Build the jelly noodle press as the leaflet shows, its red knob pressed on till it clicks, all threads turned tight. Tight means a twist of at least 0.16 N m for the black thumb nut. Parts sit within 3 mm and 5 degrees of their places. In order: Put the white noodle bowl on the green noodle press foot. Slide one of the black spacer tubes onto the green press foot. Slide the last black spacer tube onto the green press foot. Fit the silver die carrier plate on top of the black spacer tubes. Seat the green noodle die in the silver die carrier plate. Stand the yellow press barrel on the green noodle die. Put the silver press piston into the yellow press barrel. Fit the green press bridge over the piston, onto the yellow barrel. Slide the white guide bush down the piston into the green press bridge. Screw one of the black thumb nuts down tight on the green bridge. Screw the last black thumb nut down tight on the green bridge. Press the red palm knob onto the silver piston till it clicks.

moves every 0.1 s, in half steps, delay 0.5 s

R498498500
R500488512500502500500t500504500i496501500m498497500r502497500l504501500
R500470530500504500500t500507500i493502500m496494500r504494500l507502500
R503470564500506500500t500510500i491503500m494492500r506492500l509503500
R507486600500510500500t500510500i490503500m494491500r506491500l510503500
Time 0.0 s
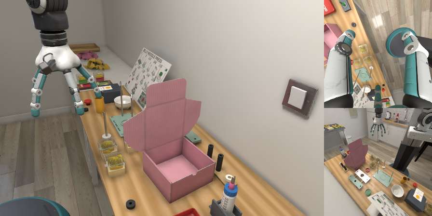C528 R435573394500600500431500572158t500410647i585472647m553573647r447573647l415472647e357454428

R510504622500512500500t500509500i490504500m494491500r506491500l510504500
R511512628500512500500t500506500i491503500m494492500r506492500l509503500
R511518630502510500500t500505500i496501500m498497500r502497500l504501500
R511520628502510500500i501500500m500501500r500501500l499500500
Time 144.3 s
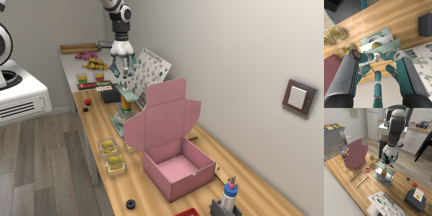C528 R456587498500600500568500574042t500471647i527492646m517523646r483523646l473491646e416460430

R417564540500426502500
R417564540502426500500
R417562540502426500500
R415562539500426500500
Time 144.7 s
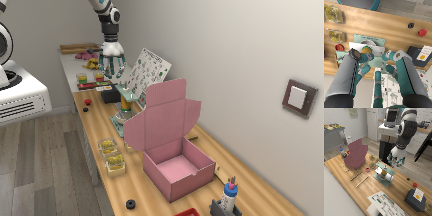C528 R444593505500600500525500597042t500471647i527491646m517523646r483523646l473491646e413463435

R421560538500426502500
R428558535502426502500
R438558529502430502500
R443558527502436500500
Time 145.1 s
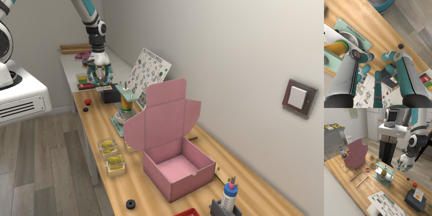C528 R426608514500600500470500595042t500471647i527491646m517523646r483523646l473491646e408471447

R457556521502448500500
R473552512502466500500
R488536504502482502500
R496514499
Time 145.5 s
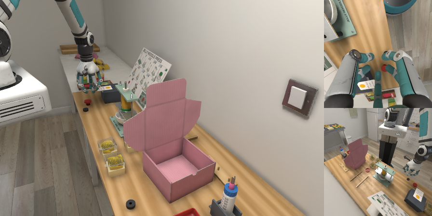C528 R409621523500600499424500565042t500471647i527491646m517523646r483523646l473491646e401481457

hold
R501498496500500500500
hold
R500512498
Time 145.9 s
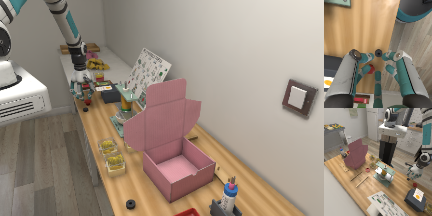C528 R400634528500600500405500531042t500471647i527491646m517523646r483523646l473491646e396492464

R499534496500500498500
R499552494
R499558496
R502550498500500500500
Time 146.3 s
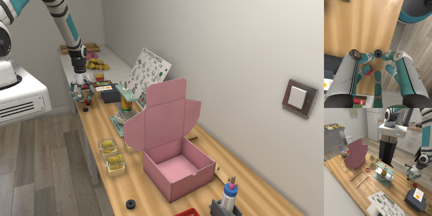C528 R399636529500600500404499528042t500471647i527491646m517523646r483523646l473491646e396493465

R501536496
R500518498
hold
hold
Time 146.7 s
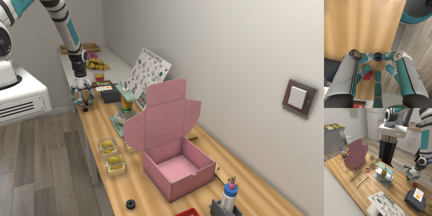C528 R399645528500600500404500528042t500471647i527491646m517523646r483523646l473491646e396501469

hold
hold
Rt500502500i499500500m499499500r501499500l501500500
Rt500505500i496501500m497496500r503496500l504501500
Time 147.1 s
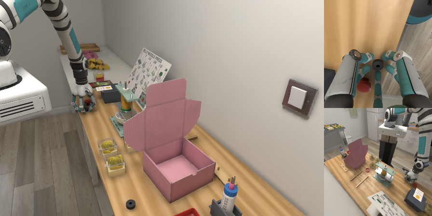C528 R399652528500600499404501528042t500471647i527491646m517523646r483523646l473491646e396505470

Rm495494500r505494500l508502500
Rt500505500i496501500m497497500r503497500l504501500
Rt500505500i496501500m497496500r503496500l504501500
Ri496501500m498497500r502497500l503501500
Rt500501500i499500500m500499500r500499500l501501500
Rt500504498i495502498m497496498r503495498l505502498
Rt500507496i491503495m494492495r506492495l509503495
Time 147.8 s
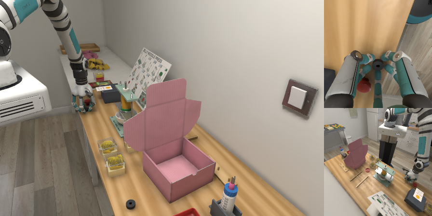C528 R399652528500600499404501528034t500475647i525492646m515520646r485521646l476492646e396505470

Rt500508496i489504494m493491494r507490494l511503494
R502492498
R504472497500496500500i491503495
R509448495500490500500i492503496
